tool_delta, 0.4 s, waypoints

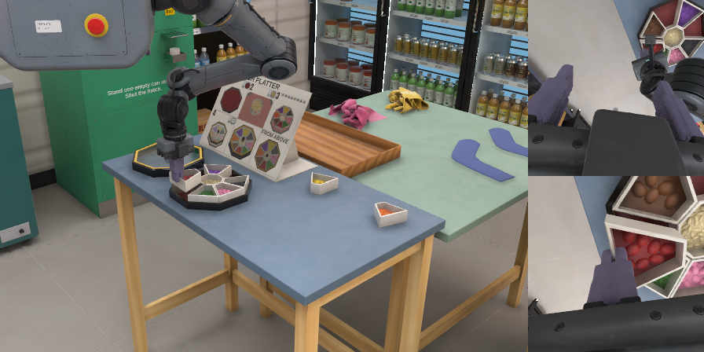R -251 738 1571, 0 100 0, 78 0 62, 2. L -372 386 1636, 0 100 0, 100 0 10, 94. Base. Camera 1674, 0 42 91, 100 0 0

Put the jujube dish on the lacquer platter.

R500500504500500500498 L500500499 B500500500
